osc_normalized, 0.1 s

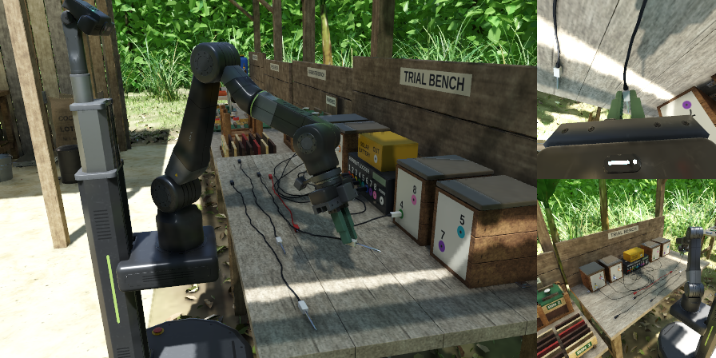R 455 -474 101, 27 -33 -91, 78 63 0, 12. Base. Camera 153 -1291 512, 15 94 -30, 99 -16 -3

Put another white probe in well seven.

[0.078, 0.011, -0.009, 0.000, 0.001, 0.190, 1.00, 0.000, 0.000, 0.000]
